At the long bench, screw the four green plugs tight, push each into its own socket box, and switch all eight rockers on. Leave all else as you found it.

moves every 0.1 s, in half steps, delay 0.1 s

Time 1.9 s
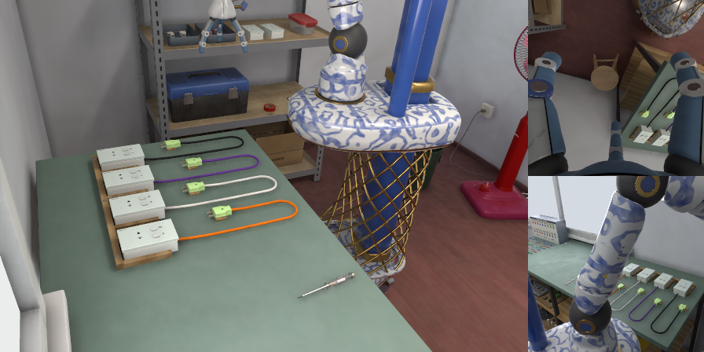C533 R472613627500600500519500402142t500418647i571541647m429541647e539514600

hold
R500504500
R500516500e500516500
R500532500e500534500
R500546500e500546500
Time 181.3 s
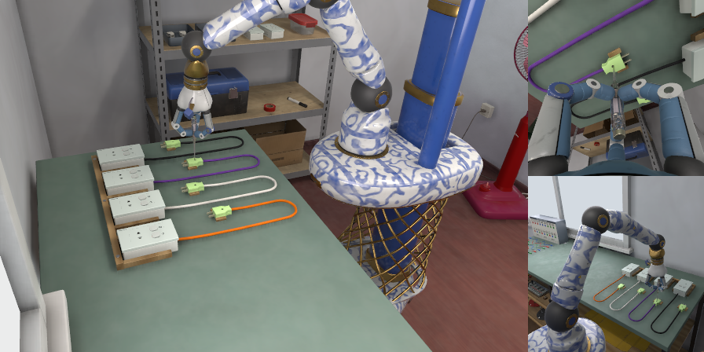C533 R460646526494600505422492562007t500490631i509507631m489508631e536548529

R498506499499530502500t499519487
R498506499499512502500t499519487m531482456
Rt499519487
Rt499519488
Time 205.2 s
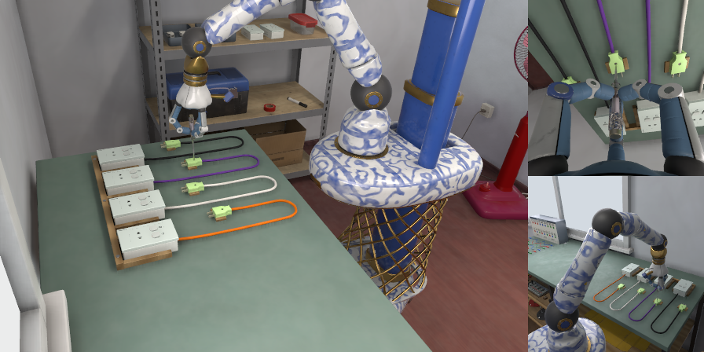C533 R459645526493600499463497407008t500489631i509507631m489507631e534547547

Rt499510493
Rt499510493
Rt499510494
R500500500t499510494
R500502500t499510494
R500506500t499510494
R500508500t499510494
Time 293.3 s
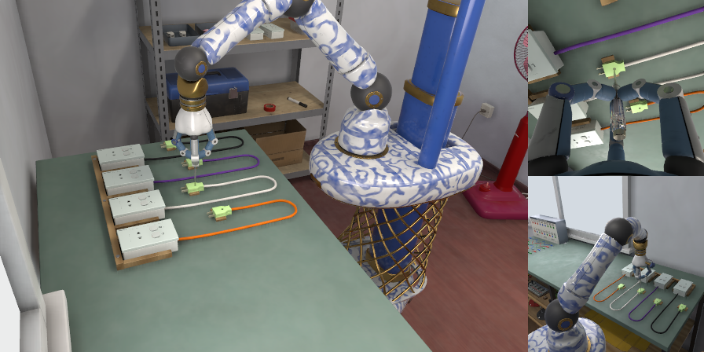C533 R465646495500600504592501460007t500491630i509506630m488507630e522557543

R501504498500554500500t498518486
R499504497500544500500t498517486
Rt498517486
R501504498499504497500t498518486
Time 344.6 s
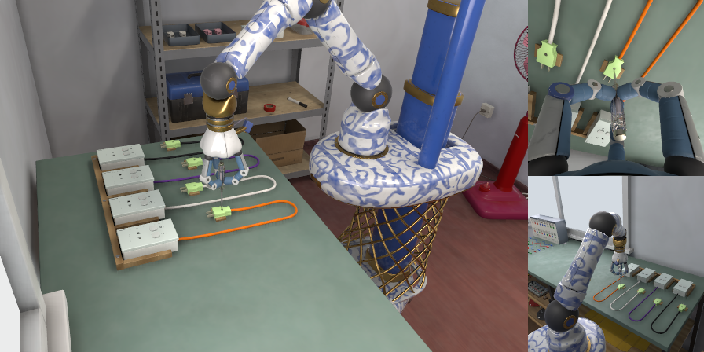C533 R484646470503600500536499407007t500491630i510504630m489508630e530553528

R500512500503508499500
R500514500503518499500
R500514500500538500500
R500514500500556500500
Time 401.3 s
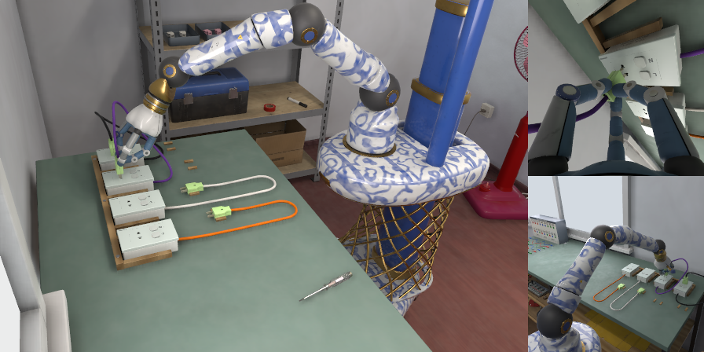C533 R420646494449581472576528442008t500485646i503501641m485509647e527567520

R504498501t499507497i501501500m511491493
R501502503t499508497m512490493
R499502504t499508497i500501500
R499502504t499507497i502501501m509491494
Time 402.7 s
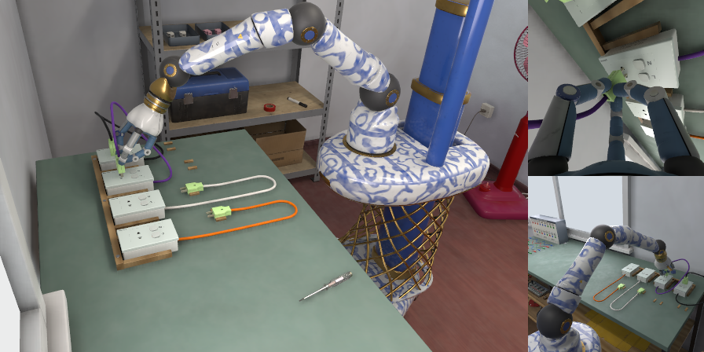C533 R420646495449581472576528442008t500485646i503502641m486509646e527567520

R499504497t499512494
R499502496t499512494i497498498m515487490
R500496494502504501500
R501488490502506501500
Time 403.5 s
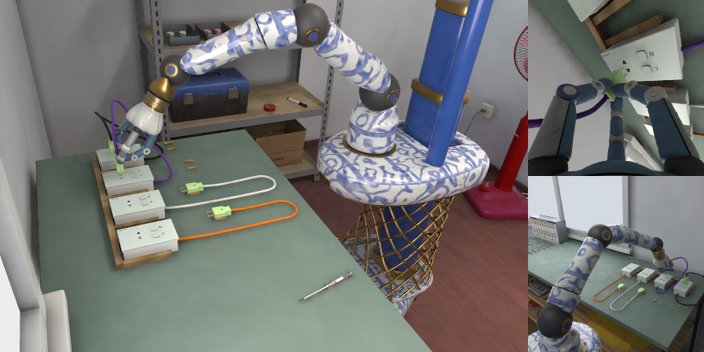C533 R420644493447581476573529438009t500484646i504502642m486510646e529566517

Rt500507497m508491495
Rt500506497i502502501m507492496
hold
hold
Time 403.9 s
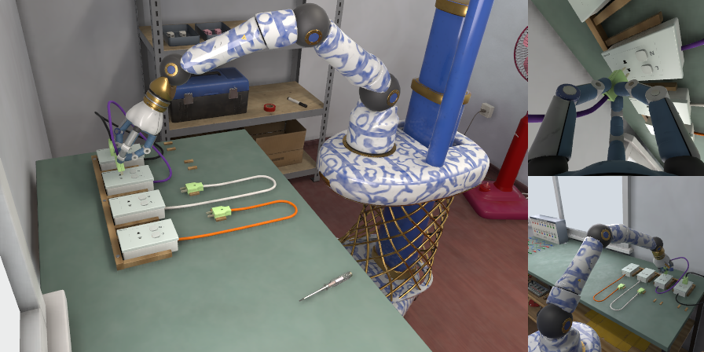C533 R420644493447581476573529438010t500484646i506503642m486510646e529566517

R499508497494502506500
R499514497490504511500
R499514502492504510500
R499510502
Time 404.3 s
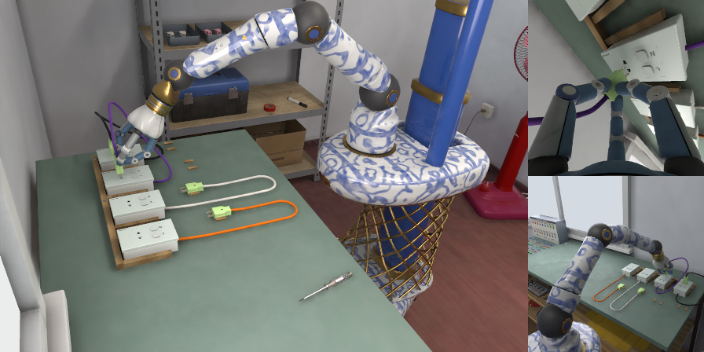C533 R420646493442577473570530435011t500484646i507504643m486510646e529565519

hold
hold
Rt500508497i499499500m508490495
Rt500507497i500500501m506491496
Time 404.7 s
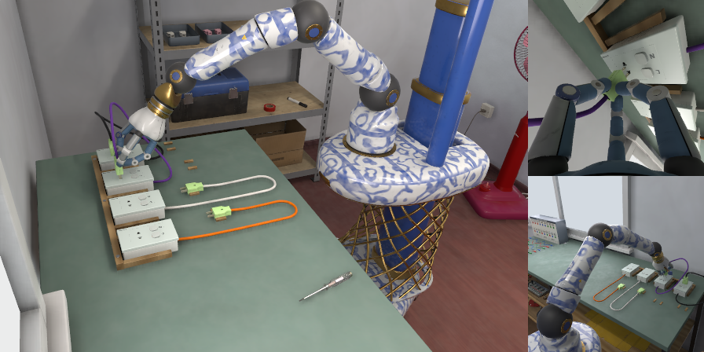C533 R419646493442577473570530435011t500484646i507504643m486510646e529565519

Rt500509496i498499499m508490494
R500502500t500510496i496498498m510489494
R500504500t500509496i498499498m509490494
Rt500509496i498499499m510489494
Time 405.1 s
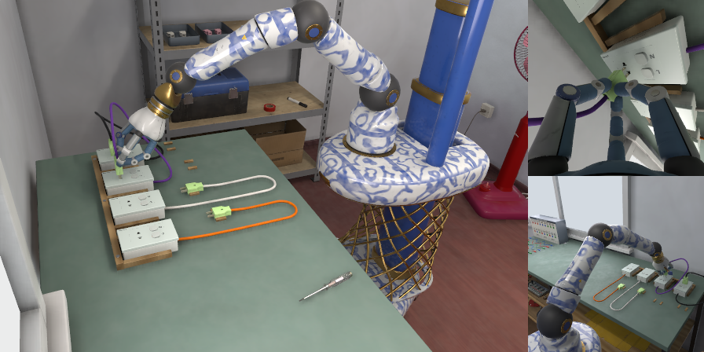C533 R419647493442577473570530435009t500485646i504503641m486509646e529565519

Rt499510495i498499499m511488493
Rt500512494i496498497m513487491
Ri495497497m514486491
Rm514486490
R501502503501496498500
R501498504501490498500t499512494
R501500504500492500500
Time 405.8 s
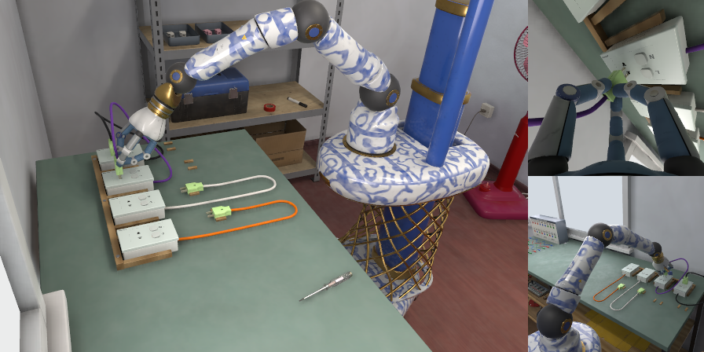C533 R420647493443577472571530436008t500485646i503502641m485509646e529565521

R499502504
Rt499508496i502501501m510490494
R496502505
R498502506t499510495i501500500m511489493
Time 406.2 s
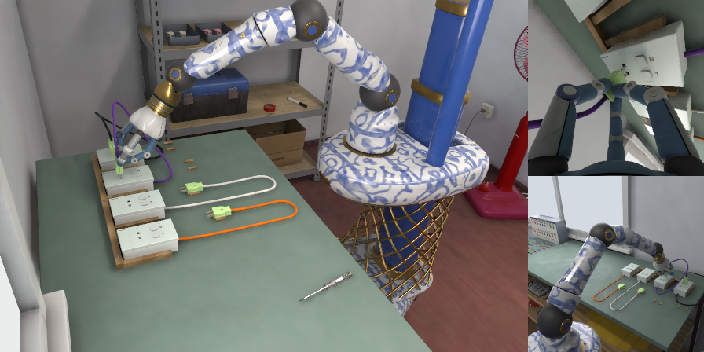C533 R420647494443577471573530438008t500484646i503502641m485509646e528565522

R498502506t499512495i497498498m513488492
R500506500t499513494i495497497m516487490
R501508496t499512494m515487490
Rt499512494i497498498
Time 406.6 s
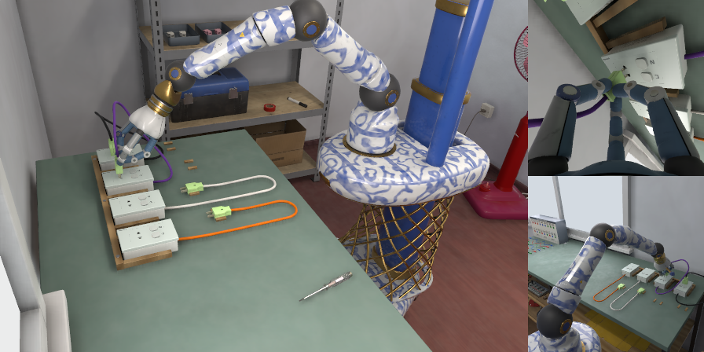C533 R419647494443577471573530438008t500485646i503501641m485509647e528565522

R499508497t499512494
hold
hold
R498502499501496498500e494500511
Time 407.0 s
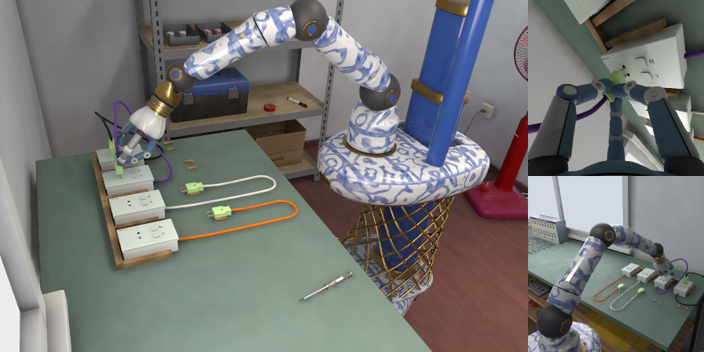C533 R420647494443577471572530438008t500485646i503501640m485509646e528565522

R498498499501494498500
R500498500
R504498499500498500500
R504500499t499508497i501501501m510490494
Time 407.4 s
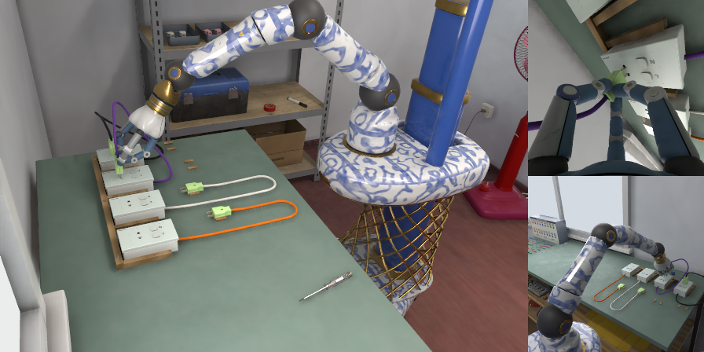C533 R420647494444577470574530440008t500485646i503501641m485509646e528564523

Rt499508497
R499502502t499508496m511489493
R499502504t499507496i502501501m509491494
R498502506t500506497i503502502m508492495
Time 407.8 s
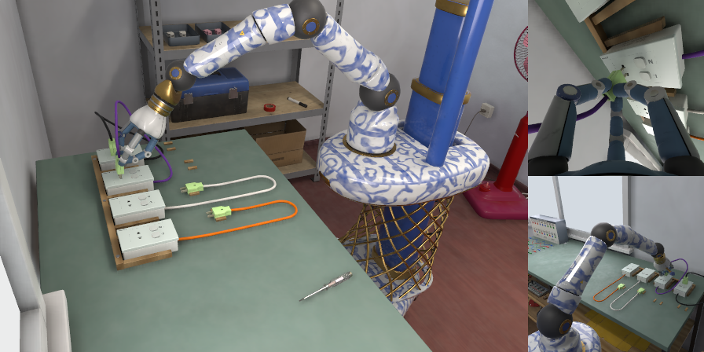C533 R420647494444577469574530440008t500485646i504502641m486509646e528564524

R498502506t500507497i502501501m509491495
R497506501t499508496i499499499m511490493
R499508497t499509496i497498498m513489493
R501508498t499510495i495497497m514489492
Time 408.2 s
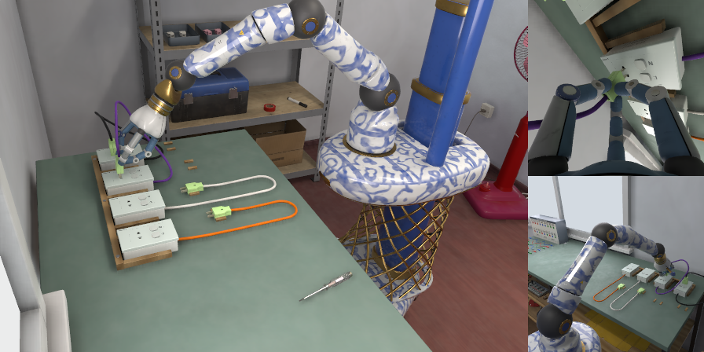C533 R420647495444577469574530440010t500485646i505503642m485509646e527564524

Rt499511495i495497497m515488491
Rt499512495m515487491
Rt499511495
Rt499511495
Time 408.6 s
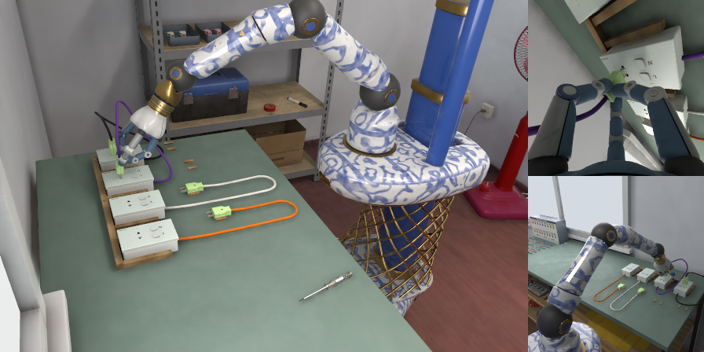C533 R420647495444577469574530440008t500485646i503501641m485509646e528564524

hold
hold
R497504501501494498500
R497500501501488498500
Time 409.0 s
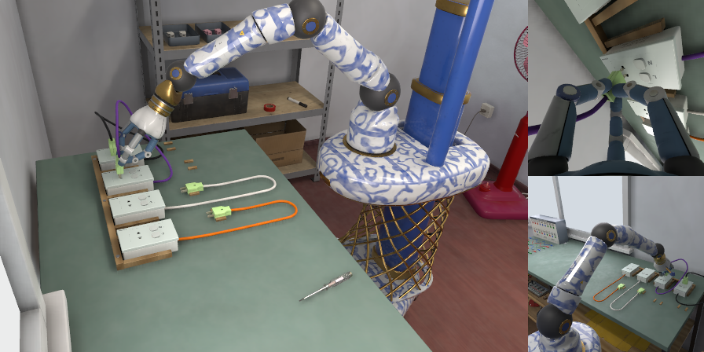C533 R420647495444577469575530441008t500485646i503501641m485509647e527564525

R499498502
R504498499500496500500
R504500499t499510495i498500499m514488491
R502502501t499508497i501502501m511490493
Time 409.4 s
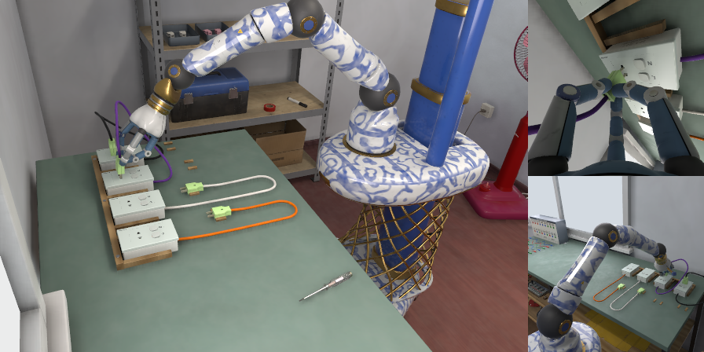C533 R420647495446577466578530445007t500485646i503501641m486509646e527564526

R499502502t499508497
R499502504t499508497m511489493
R498500506t500506497i504502502m507492495
R498500506
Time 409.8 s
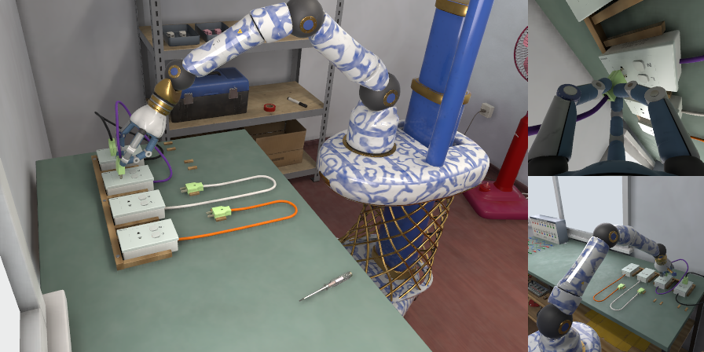C533 R420647495446577466578530445009t500485647i503503641m486510646e527564526

R499502502
R501506498
R501506496
Ri499499500m509491495
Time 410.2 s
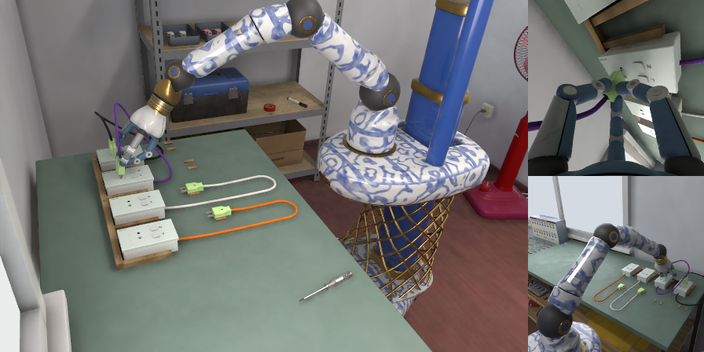C533 R420648495446577466577530445011t500485646i507504643m485510646e526564527

Rt499507497i498498499m510491494
Rt499509496i496497498m512490493
Rt499510496i495497497m513489493
Rt499512495i494497496m515487491
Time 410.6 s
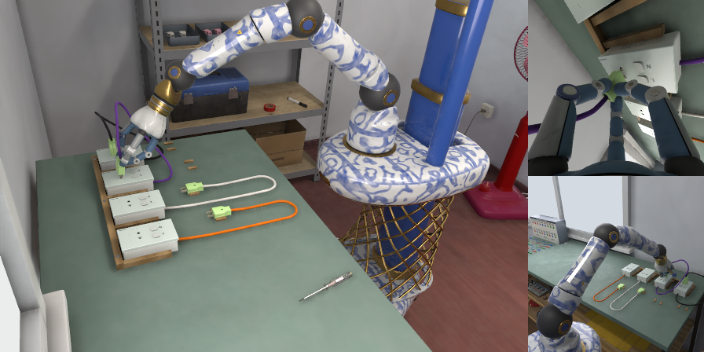C533 R420648495446577466577530445008t500485646i503502641m485510646e526564527

R501506498t499517491i488493491m522482484
R499512497t499519489i487493490m525481482
R498518499t499519489m525481481
R498520499t499519489i491495493
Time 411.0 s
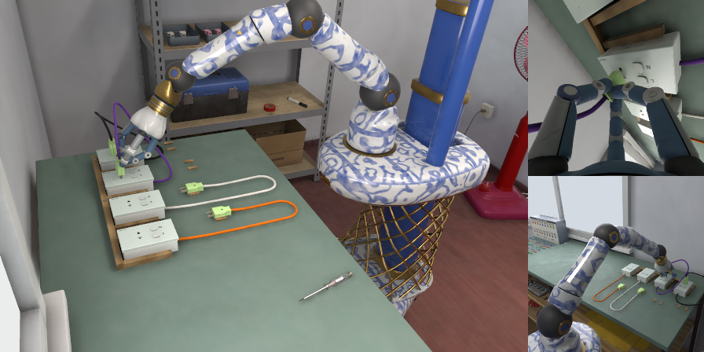C533 R420649495446577466577530445005t500485646i500500638m485509646e526565527

R499520497t499520489i492496495m525482482
R501522498
R500526500
R498530499t499520489i494496496
